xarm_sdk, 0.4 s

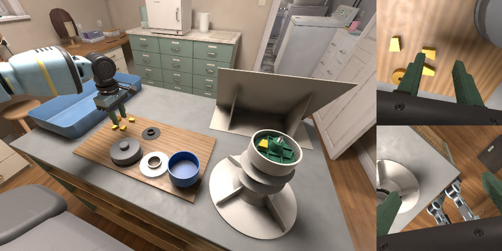R 439 -332 308, 0 0 -100, -57 -82 0, 110. L 532 464 92, -1 2 -100, -100 -8 1, 38. Base. Head 23 42. Camera 206 32 474, 69 28 -67, 38 -92 0
right.set_servo_cartesian([438.7, -332.2, 307.6, 180.0, -0.1, -34.9])
right.set_gripper_position(850)
left.set_servo_cartesian([531.6, 463.5, 92.0, 179.4, 1.0, -85.6])
left.set_gripper_position(294)
base.move(0.0, 0.0, 0.0)
head.move(22.5, 42.0)

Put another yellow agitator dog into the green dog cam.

right.set_servo_cartesian([438.6, -332.2, 307.8, 180.0, -0.1, -34.9])
left.set_servo_cartesian([537.6, 520.5, 57.8, 179.6, 0.0, -85.5])
base.move(-0.1, 0.1, 0.0)
